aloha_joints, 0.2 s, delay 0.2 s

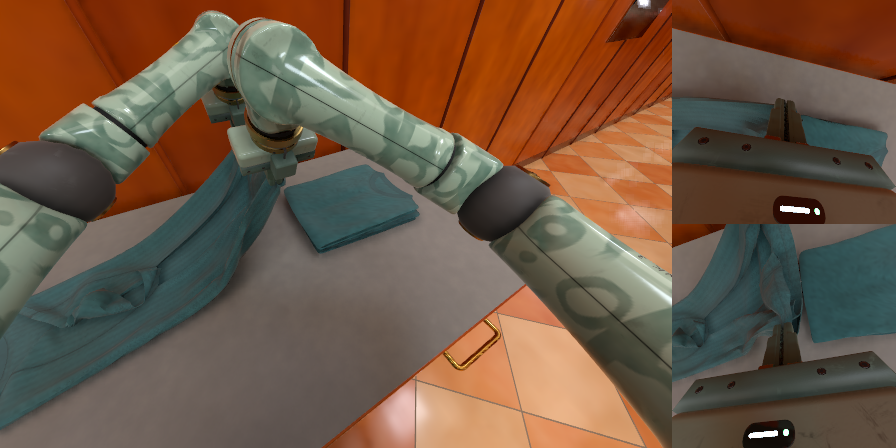R joints 100 -3 -63 86 97 -120 90, 568 114 990, 45 26 -86, 49 -87 -1, 2. L joints 106 17 -64 54 85 -117 97, 760 234 990, 45 26 -85, 50 -87 0, 3. Torso joints 185. Base. Head 0 45. Camera 220 1 1219, 71 0 -71, 0 -100 0
[1.847, 0.302, -1.118, 0.950, 1.483, -2.035, 1.688, 0.03, 1.747, -0.057, -1.100, 1.505, 1.687, -2.089, 1.567, 0.02, 0.185, 0.000, 0.000, 0.000, 0.002, 0.787]

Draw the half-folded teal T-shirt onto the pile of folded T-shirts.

[1.848, 0.299, -1.119, 0.946, 1.481, -2.033, 1.685, 0.00, 1.746, -0.055, -1.100, 1.506, 1.686, -2.089, 1.566, 0.00, 0.185, 0.011, -0.019, 0.000, 0.002, 0.787]
